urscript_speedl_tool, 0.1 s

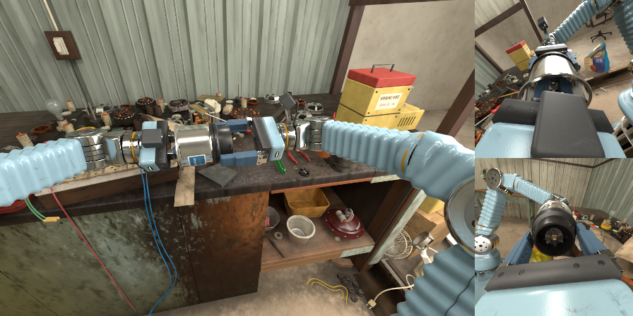R -31 228 386, -98 1 -18, -18 -29 94, 85. L -71 226 379, 99 3 14, 10 56 -83, 21. Camera 416, 0 57 82, 100 0 0

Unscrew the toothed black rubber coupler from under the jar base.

speedl(in_tool([-0.002, 0.004, 0.014, 0.00, 0.00, 0.00]), a=5) # right
rq_move(24) # right
speedl(in_tool([0.000, 0.000, 0.000, 0.00, 0.00, 0.00]), a=5) # left
rq_move(224) # left
